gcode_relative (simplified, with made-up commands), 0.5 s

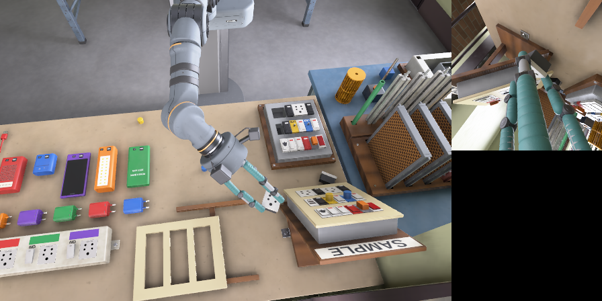R 854 107 104, 47 64 -61, -36 -49 -79, 53. Base. Camera 1081 -36 773, -49 7 -87, 13 99 1

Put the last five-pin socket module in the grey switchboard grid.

G91 G1 X-67.2 Y-9.1 Z0.7 A0.0 B1.1 C12.2 S44.1
